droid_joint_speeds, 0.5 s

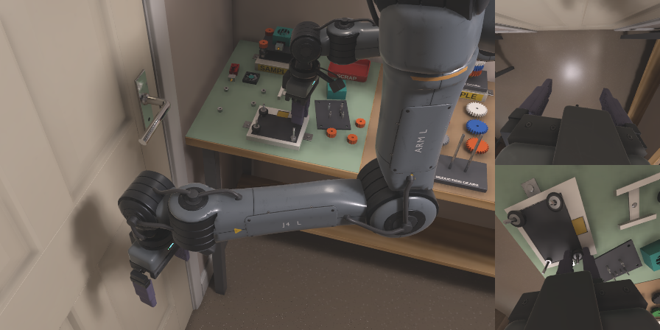R joints -17 5 -16 102 -4 -84 18, 311 -164 38, 0 0 -100, 4 -100 0, 22. L joints -10 -6 31 101 -27 -90 -4, 330 380 71, 0 0 -100, 0 -100 0, 94. Torso joints 786. Base. Camera -23 729 852, 33 -61 -72, -88 -47 0

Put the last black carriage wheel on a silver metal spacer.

[-0.01, 0.00, 0.01, 0.07, 0.00, -0.06, 0.00, 0.64, 0.00, 0.00, 0.00, 0.00, 0.00, 0.00, 0.00, 0.00, 0.000, 0.000, 0.000, 0.000]
